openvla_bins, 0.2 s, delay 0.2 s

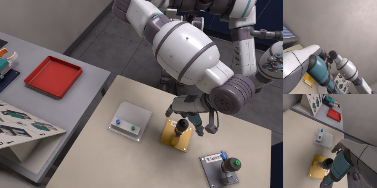R 160 110 648, 14 65 75, -76 -42 50, 83, tips 22 -12 152, 22 128 153, 9 55 92. L 398 -156 554, -100 -2 5, 4 -82 58, 119, tips 21 13 152, 30 -130 154, 6 -130 154. Camera 744, 2 -52 -85

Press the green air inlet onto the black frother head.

111 116 111 145 100 89 126 128 134 128 128 123 128 128 128 128 128 128 128 128 128 128 255 128 128 128 128 128 128 128 128 128
